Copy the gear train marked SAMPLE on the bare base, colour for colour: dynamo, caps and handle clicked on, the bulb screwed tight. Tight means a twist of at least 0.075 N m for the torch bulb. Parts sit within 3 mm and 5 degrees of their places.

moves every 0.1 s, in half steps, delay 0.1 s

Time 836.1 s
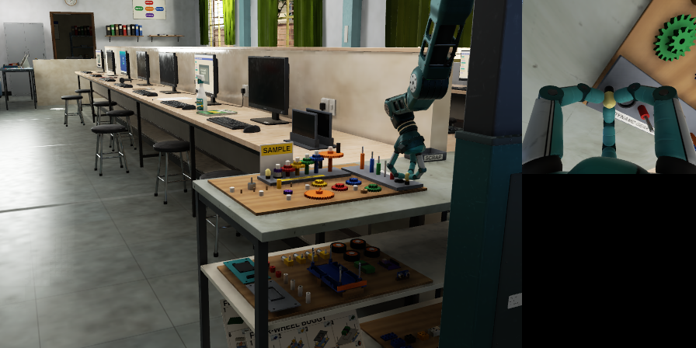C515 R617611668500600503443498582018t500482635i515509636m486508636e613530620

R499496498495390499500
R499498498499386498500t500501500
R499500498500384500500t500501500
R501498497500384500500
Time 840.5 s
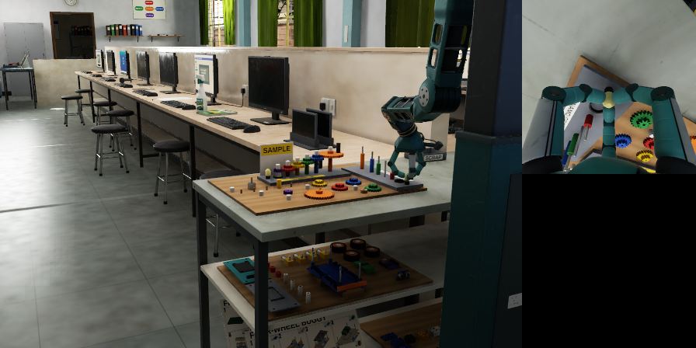C515 R617611668500600501403500476013t500486635i513507635m487508636e613536601

R501500502498616501500
R501500502498616501500
R501500502498616501500t500504498i493496496m507496495
R501500502498614501500t500501499i497499498m503499498
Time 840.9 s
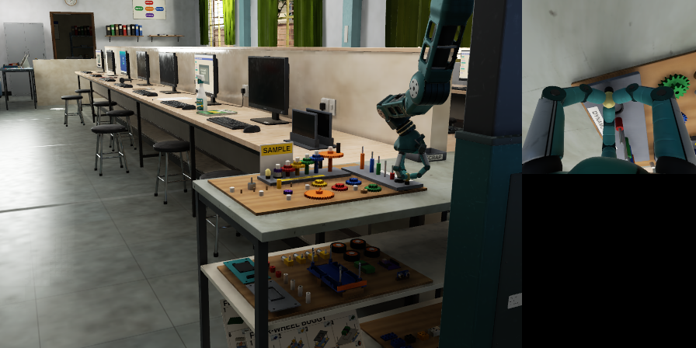C515 R617611668500600501416500555013t500486635i513507635m487508636e612532616

R501498502498608501500t500499500i501500500m499500500
R501498502498570501500t500498500m499501500
R501500502500522500500t500498500i501501500m498501500
R501500502500460500500t500498500i502501500m498501500
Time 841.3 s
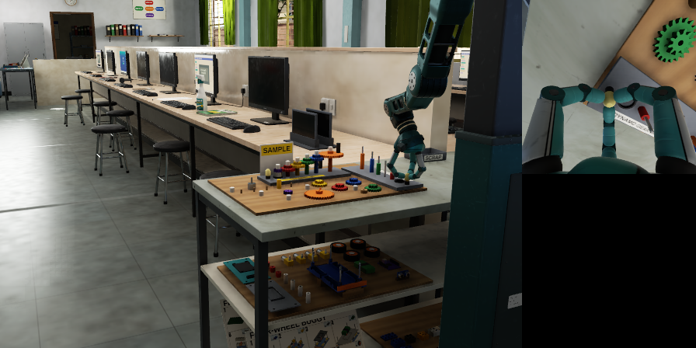C515 R617611668500600500453500588017t500483635i515508636m485508636e613529622

R500500500501412502500t500498500i501501499
R499500498501388502500t500499500
R499500498500384500500
R500500500500384500500
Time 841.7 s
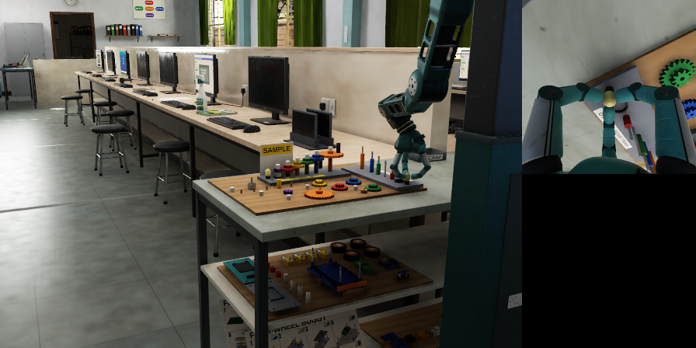C515 R617611668499600500407499536020t500482635i516509635m484509636e612533613

R500500500502384499500t500499501i501501501m499500500
R499502498502384499500
R499500498502386499500t500502501i499499501m502499500
R499500498500386500500t500505501i496498501m504498500
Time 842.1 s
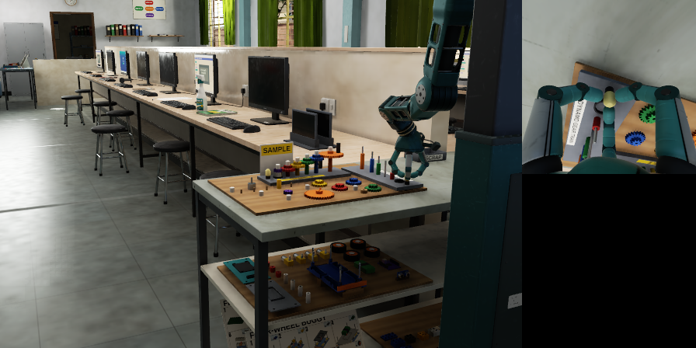C515 R617611668500600499410500456021t500481636i516509636m483510636e614537598

R500500500503392501500t500505500
R501500502503430501500t500501500i498499500m502499500
R500500500503480501500t500502498i497498497m504498497
R497502499501542502500t500504496i493496494m508495494
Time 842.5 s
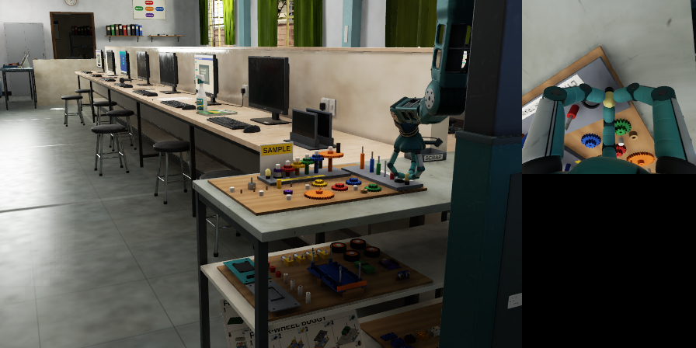C515 R617611668501600500442500419015t500485637i514508637m485508637e616538590

R499502498501588502500t500506495i491495492m510494492
R500500500501612502500i492495494
R500500500500616500500t500506496m510494493
R500498500498616501500
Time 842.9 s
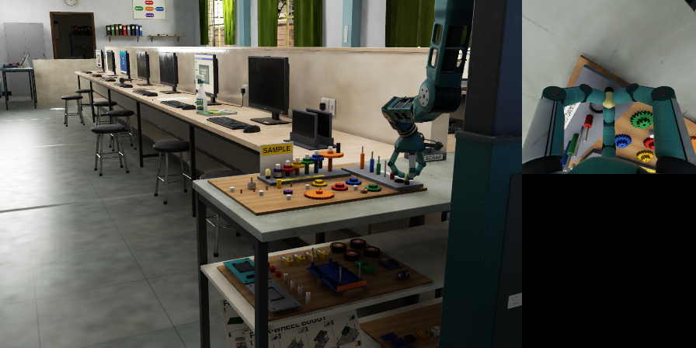C515 R617611668500600501403500475013t500486635i513507635m487508636e613536601

R500498500498616501500
R501498502497616499500
R501498502497616499500t500504498i493496496m507496495
R501498502500616500500t500501499i498499498m503498498
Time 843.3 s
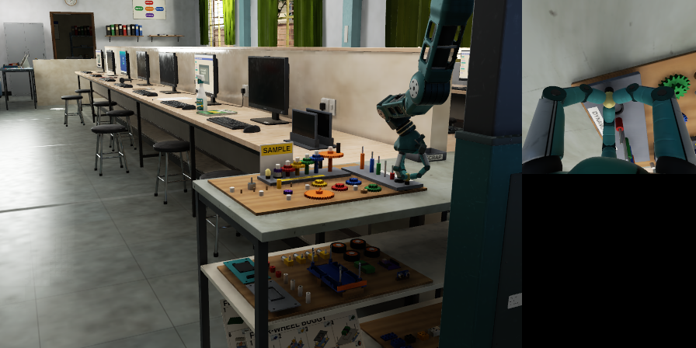C515 R617611668500600500416500554013t500486635i513507635m487508636e612532616

R501498502500608500500t500499500i501500500m499500500
R501498502498570501500t500499500m499501500
Rt500498500i501501500m498501500
Rt500497500i502501500m498501500
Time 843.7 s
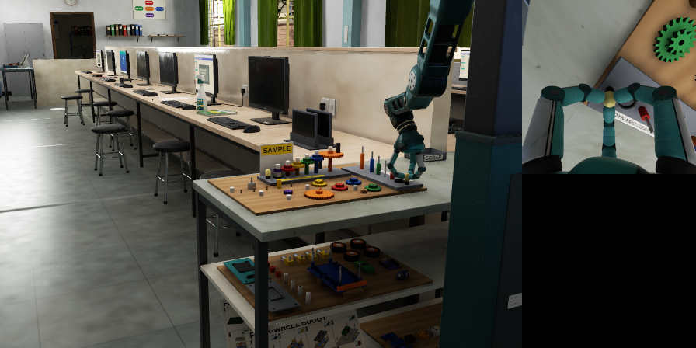C515 R617611668500600500454501589017t500484636i515509636m485508636e614529623

hold
R500500500500492500500i501501499
R500502500500454500500
R497502499501412502500t500499500i501500500
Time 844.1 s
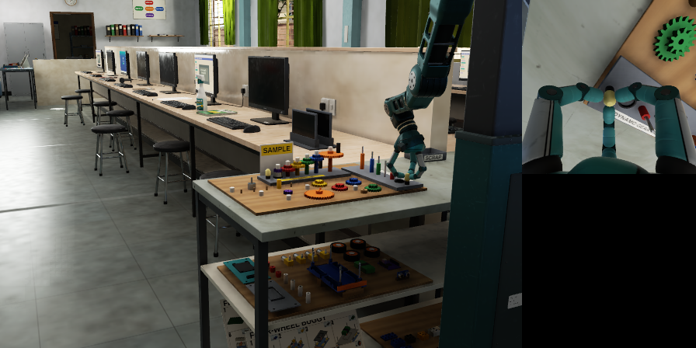C515 R617611668500600500443500582021t500482636i516509635m484509636e613529622

R497500499501390502500m499500500
R499500498502386499500t500499501i501500501
R499500498502384499500
R501500497502384499500
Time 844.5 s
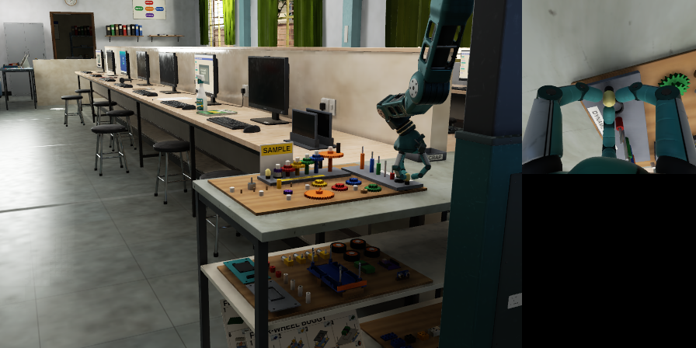C515 R617611668499600500401499517022t500480636i517510636m483510636e612534609

R502500499502384499500
R500500500502386499500t500503500i498499500m502499500
R500500500500386500500t500505500i496498500m504498500
R500500500501394502500t500505500
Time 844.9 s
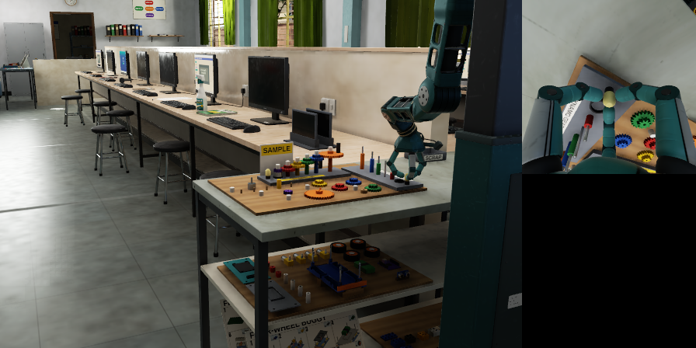C515 R617611668500600499421499439019t500483637i516509636m485509636e614537595

R500500500503430501500t500504500i496498500m504498500
R500500500503480501500t500501499i498499499m502499499
R499502498501540502500t500503497i495497496m506496495
R499502498500588500500t500506495i492495493m509495492
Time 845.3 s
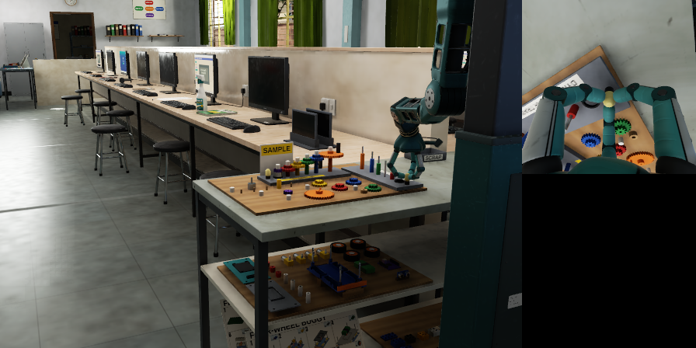C515 R617611668500600500434500425015t500485637i513508636m486508637e615538592

R500500500500612500500t500506495m509495493
R500500500500616500500t500507495i492495494m510494493
R500498500500616500500
R500498500499616498500t500506496
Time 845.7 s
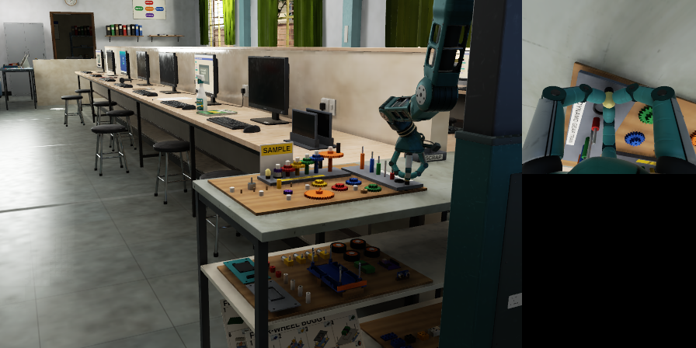C515 R617611668500600501400500496013t500486635i513507635m487508636e612535605

R501498502498616501500
R501498502498614501500t500505497i494496496m507496495
R501498502500614500500t500502499i498499499m503498499
R501498502500608500500t500499500i501500500m499500500
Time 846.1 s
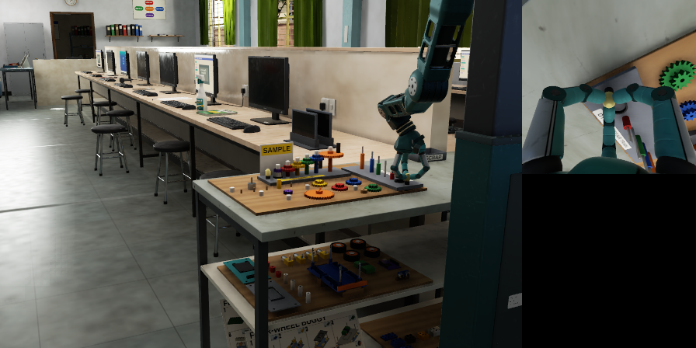C515 R617611668500600501429500570013t500485636i513507635m487508636e612531619

R501498502498570501500t500498500m499501500
R500500500498520501500t500498500i501501500m498501500
R500500500500460500500t500498499i502501499m498501499
R500500500501412502500
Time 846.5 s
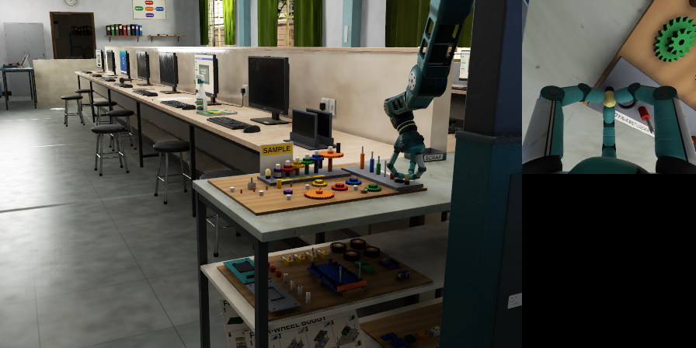C515 R617611668500600500444500583018t500483636i515509635m485509636e613529621

R500500500500388500500t500499500
R499500498500384500500
R499500498500384500500t500499501i500500501m499500501
R500500500502384499500t500499501i501500501
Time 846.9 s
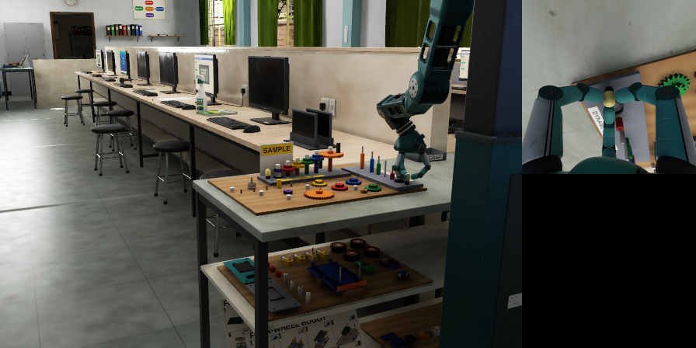C515 R617611668499600499401500517020t500482636i516509635m484509635e612534609

R500500500502384499500t500499501
R500500500502384499500t500503500i499499501m502499500
R499500498501386502500t500505500i497498501m504498500
R499500498501394502500
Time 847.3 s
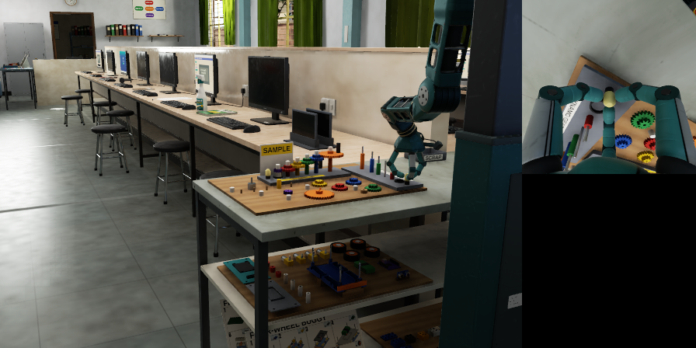C515 R617611668500600499421499439018t500484636i516509636m485509636e615537595

R500500500503430501500t500499500i496498500m504498500
R500500500503480501500t500501498i498499498m502499498
R499502498501542502500t500504496i494497495m506496495
R500502500501588502500t500506496i493496494m507496494
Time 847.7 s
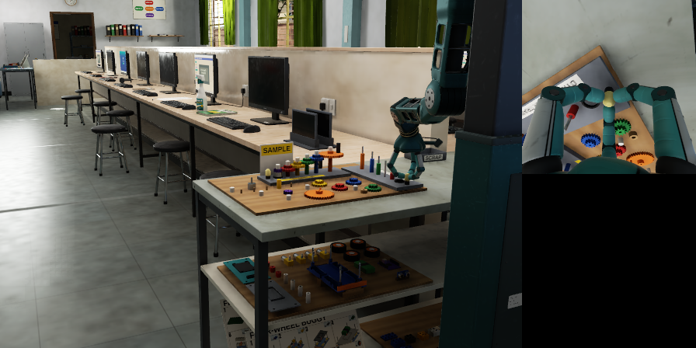C515 R617611668500600500434500425015t500484636i513508636m486508636e615538592

R500502500500610500500m507496495
R500500500500616500500t500506497m508495494
R500500500500616500500i492496495m509495494
R501500502500616500500t500506496m510494493
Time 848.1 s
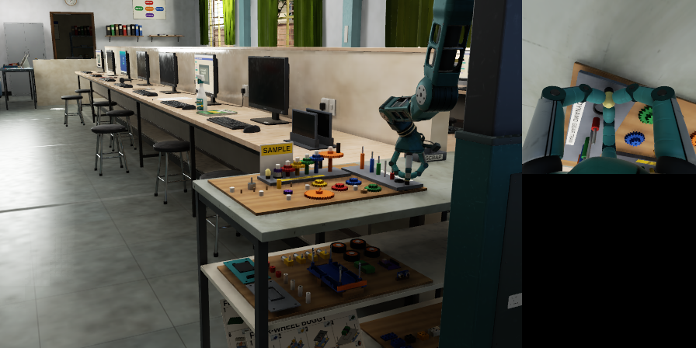C515 R617611668500600501400500496013t500485635i513507635m487508635e612535605

R501500502498616501500
R501500502498616501500t500505497i494496496m507496495
R501498502498614501500t500502500i498499499m503499499
R501498502498608501500t500499500i501500500m499500500
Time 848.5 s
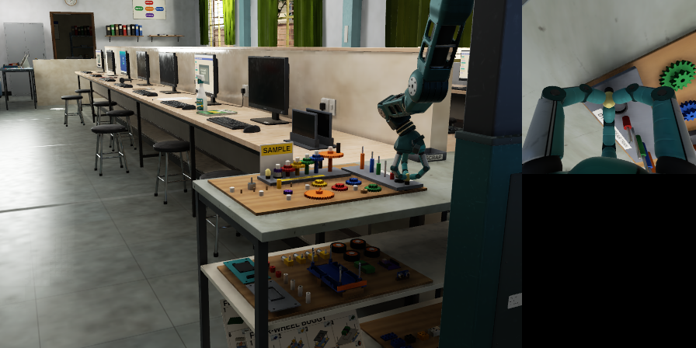C515 R617611668500600501429500570013t500485635i513507635m487508635e612531619

R501498502498570501500t500498500m499501500
R500500500498528501500t500498500i501501500m498501500
R500500500t500498499i501501499
hold
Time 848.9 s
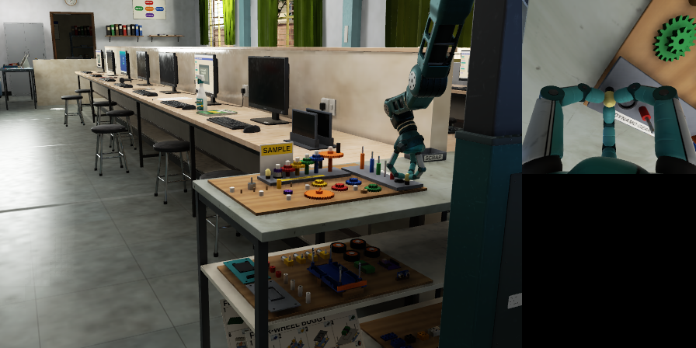C515 R617611668500600500454500589018t500483635i515509635m485509636e614529623

R501500502500492500500t500499500
R499500503501454502500
R498502501501412502500
R499500498500390500500
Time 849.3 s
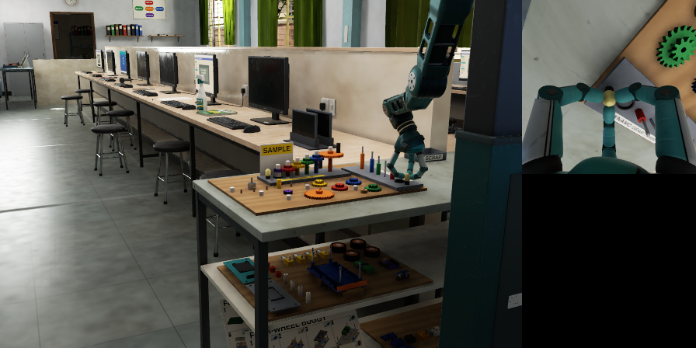C515 R617611669499600500429499570019t500482635i516509635m484509636e612530619

R499500498502386499500
R499500498502386499500
R501500497502384499500
R502500499502384499500i500500501m499500500
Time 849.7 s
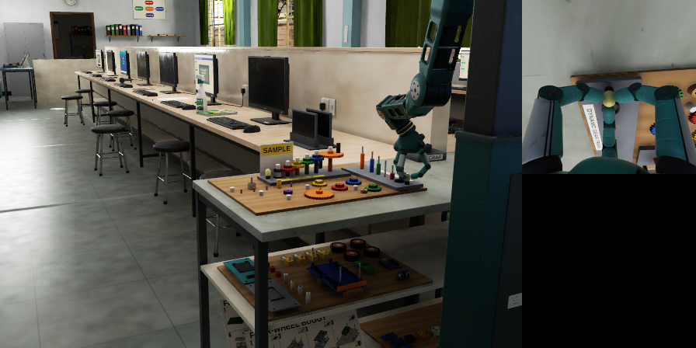C515 R617611668500600500400500496019t500482635i515509635m484509636e612535606

R502500499500384500500t500502502i500500502m502499501
R499500498500386500500t500504501i497499501m504498500
R499500498503392501500t500504501i497498501m504498500
R500500500503430501500t500503500i496498500m501499500
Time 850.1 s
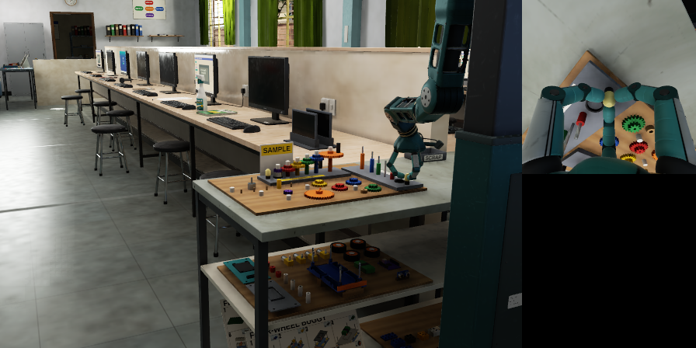C515 R617611668500600499434500425015t500485637i514508636m486508637e615538592

R500500500503480501500t500502498i497498498m504498497
R499502498501542502500t500505495i493496494m509495493
R499502498501588502500
R500502500500612500500
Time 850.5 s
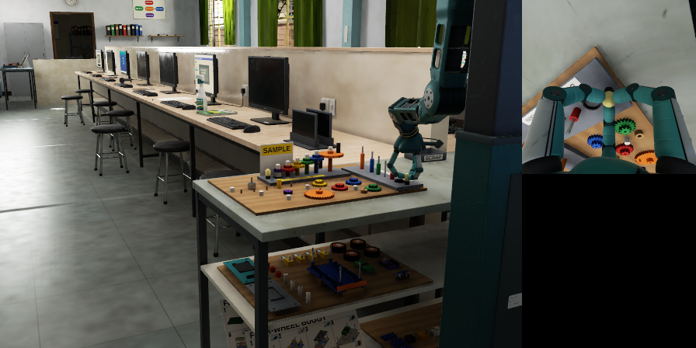C515 R617611668500600500421500438013t500485636i513507635m487508636e615537594

R500500500500616500500t500506496i493496495m509495494
R500500500500616500500i492496494m510494493
R500500500498616501500t500507496i492495494
R500498500498616501500
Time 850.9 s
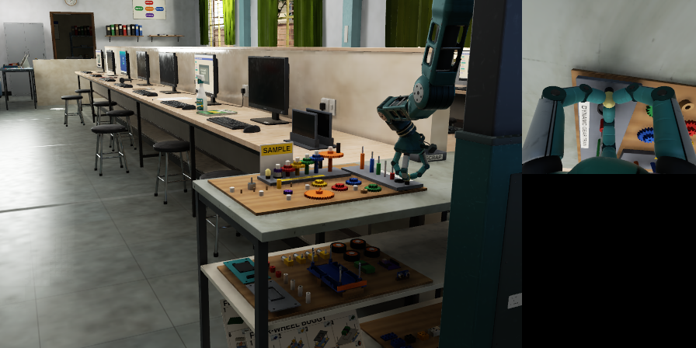C515 R617612668500600501401500516013t500486635i513507635m487508636e612534609

R501498502498616501500t500505497i494496496m508495495
R501498502497614499500t500502499i498499499m503498499
R500498500497606499500t500499500i501500500m499500500
R500498500500570500500t500498500m499501500
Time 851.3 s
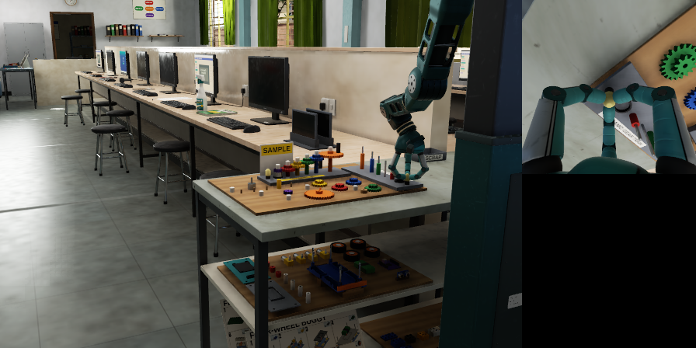C515 R617611668500600500443500582014t500485636i514508636m486508636e613529622

R501500502500520500500t500498499i501501499m498501499
R501500502500460500500t500498499i502501499m498501499
R498500501501412502500t500498500
R499500498500388500500
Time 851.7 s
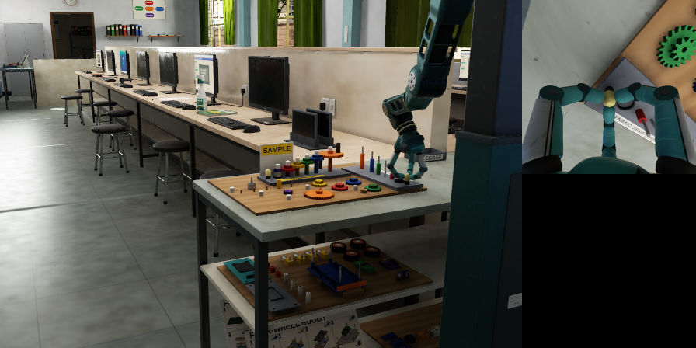C515 R617611668500600500429500571019t500482635i516509635m484509635e612530619

R499500498500384500500
R500500500500384500500t500499501i501500501m499500501
R502500499502384499500
R502500499502384499500t500499501
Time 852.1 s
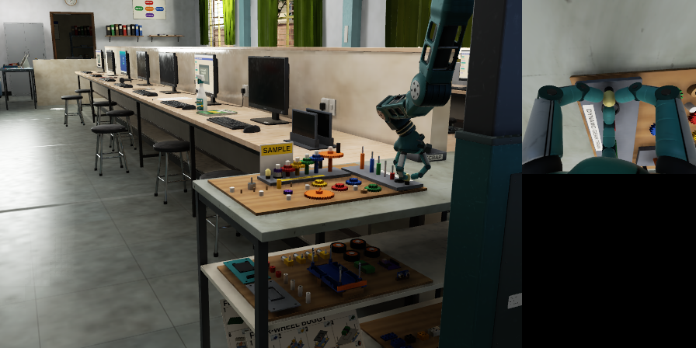C515 R617611668499600499400499496021t500481636i516509635m483510636e612535606

R499500498502386499500t500503500i499499501m502499500
R499500498503386501500t500505500i497498501m504498500
R500500500503392501500
R501500502503430501500t500499500i496498500m504498500
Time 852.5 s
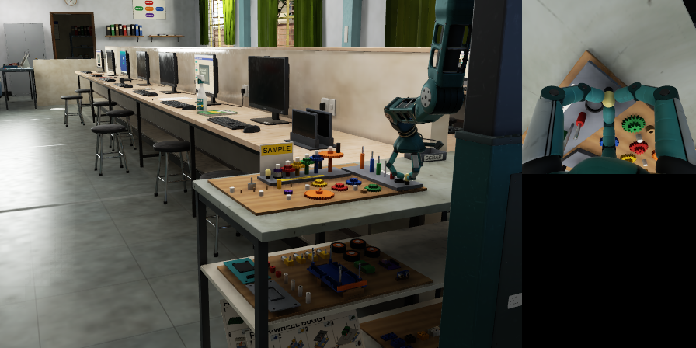C515 R617611668500600499433500425016t500484637i514508637m486508637e615538592

R500500500503480501500t500501498i498499498m502499498
R499502498501540502500t500504497i494497495m507496495
R499502498501588502500t500506496i493496494m507496494
R500500500500612500500t500504498i495497497m506497496
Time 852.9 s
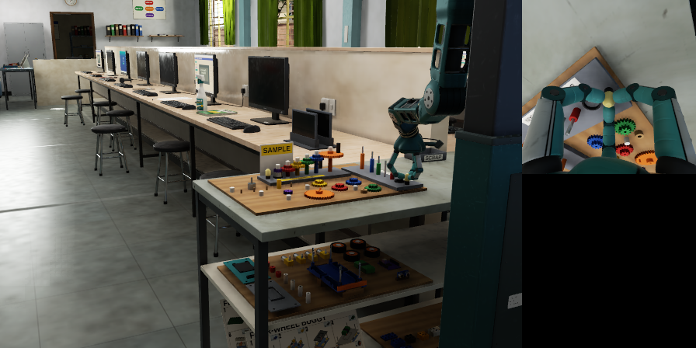C515 R617612668500600500421500439014t500485635i513507635m487508636e615537594

R500500500500616500500t500504498i495497497m506496496
R500500500498616501500t500505497i494496496m507496495
R500500500498614501500t500506497i493496495m508495494
R501500502497614499500t500507496i492495494m510494493
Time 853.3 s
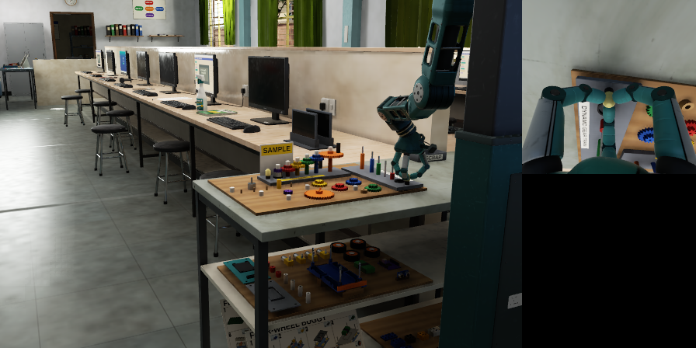C515 R617612668499600501401499516013t500485635i513507635m487508636e612534609

R501500502497616499500t500505497i494496496m507496495
R501498502500616500500t500501499i498499499m503499499
R501498502500608500500t500499500i501500500m499500500
R500498500498570501500t500498500m499501500
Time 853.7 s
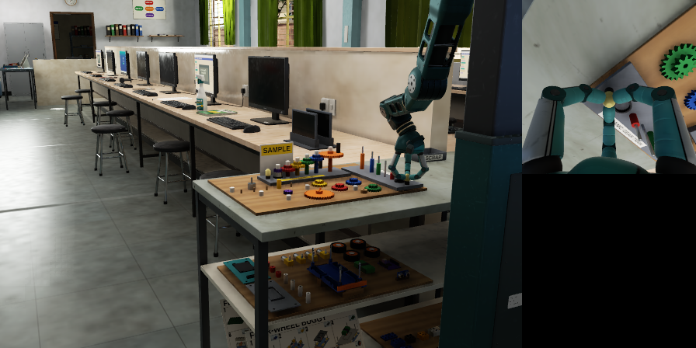C515 R617612668500600500443500582014t500485635i514508635m486508636e613529621

R500500500498528501500t500498500i501501500m498501500
Rt500498500i501501500m498501500
hold
R500500500500492500500
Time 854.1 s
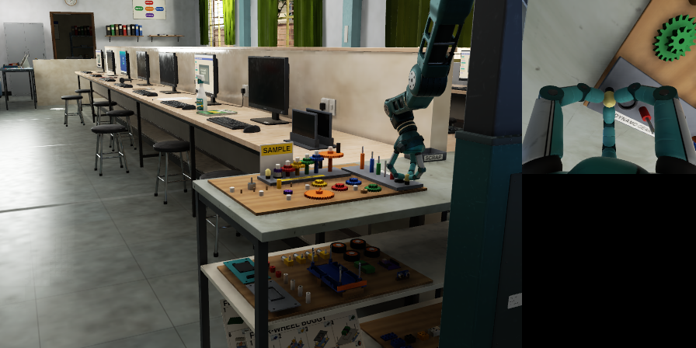C515 R617611668500600500454501589019t500482635i515509636m484509636e614528623

R501500502501454502500t500499500
R500500500501412502500i501501500
R499500498500390500500
R499500498502386499500
